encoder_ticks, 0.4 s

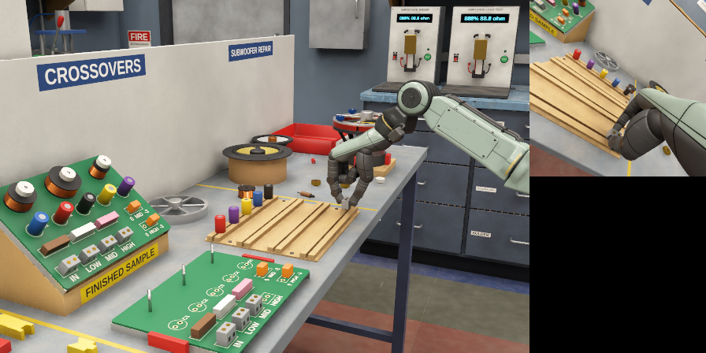R joints -13 -4 119 9 -77 -13, 518 150 895, 4 2 -100, 89 45 5, 1, tips 19 42 148, 21 71 149, 8 52 83, -13 48 74. Torso joints 700. Base. Camera -332 948 1279, 79 -54 -28, -56 -83 0
1906,2004,3406,2154,1175,1897,1,19,42,148,21,71,149,8,52,83,-13,48,74,700,0,0,2048

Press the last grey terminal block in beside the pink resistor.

1813,2005,3468,2094,1122,1986,0,22,59,141,24,53,143,8,52,78,-13,50,69,700,0,0,2048
